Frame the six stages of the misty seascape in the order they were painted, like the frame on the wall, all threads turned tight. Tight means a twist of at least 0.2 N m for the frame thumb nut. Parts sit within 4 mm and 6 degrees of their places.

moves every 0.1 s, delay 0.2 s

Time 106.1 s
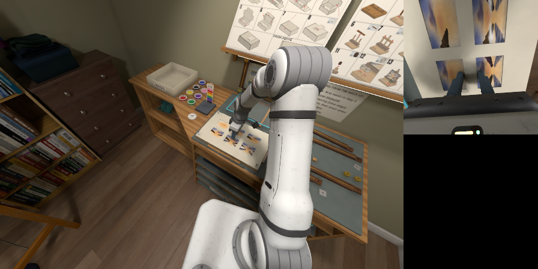C551 R549668382501600500443500418032e547539321

R529482507504503487500
R541491514506504481500
R547500520509505478500
R545502527513503479500
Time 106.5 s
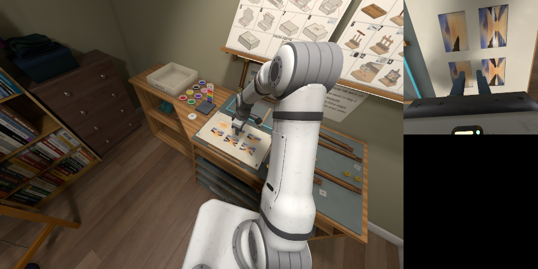C551 R555660383510599502441508420024e548536317

R540500533517501481500
R531498539520498484500
R522498542521496488500
R510499543521493493500
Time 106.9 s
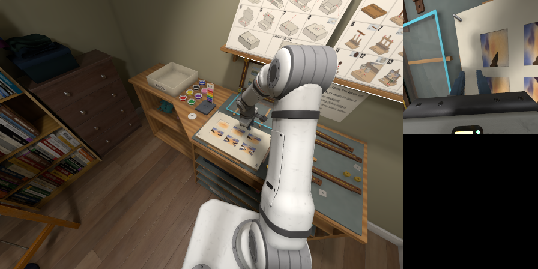C551 R575660394540590519444540427024e549539321

R500502540520491497500
R493503531515491500500
R492504521510492502500
R495502510
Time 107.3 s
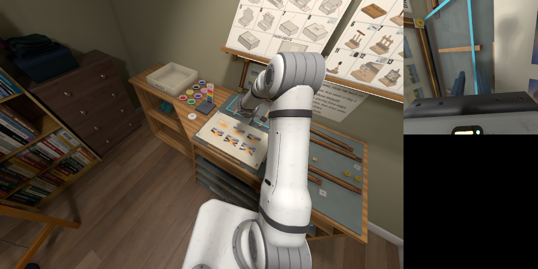C551 R580659413547574549457567440024e550544326

hold
hold
hold
R502500504
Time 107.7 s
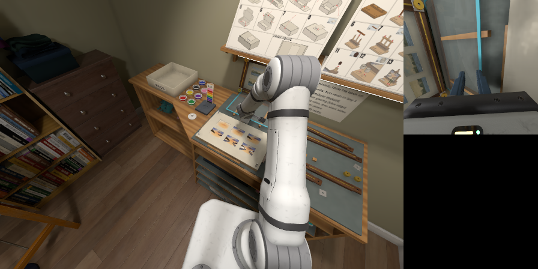C551 R578660418542570558460572443024e550546328

R505500507
R504500505
hold
hold
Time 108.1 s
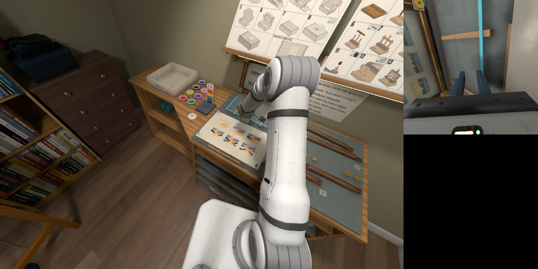C551 R579660420542570558460572443024e551547328

hold
R500506500
R500511500501500501500
R500514500
